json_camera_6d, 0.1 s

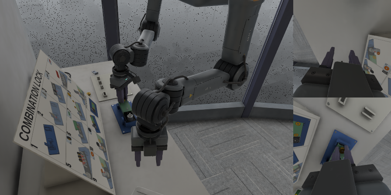R -107 3 890, -2 81 59, 50 -50 70, 17. L 5 188 594, -2 80 60, -100 2 -6, 49. Base. Camera 595, 2 -80 -60
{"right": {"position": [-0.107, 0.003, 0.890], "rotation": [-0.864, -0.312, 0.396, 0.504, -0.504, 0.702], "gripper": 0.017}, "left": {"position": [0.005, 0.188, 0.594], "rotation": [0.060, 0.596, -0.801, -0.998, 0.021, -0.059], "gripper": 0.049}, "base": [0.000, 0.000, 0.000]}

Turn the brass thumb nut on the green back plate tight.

{"right": {"position": [-0.105, 0.004, 0.889], "rotation": [-0.635, -0.466, 0.616, 0.772, -0.370, 0.517], "gripper": 0.027}, "left": {"position": [0.005, 0.188, 0.594], "rotation": [0.060, 0.596, -0.801, -0.998, 0.021, -0.059], "gripper": 0.049}, "base": [0.000, 0.000, 0.000]}
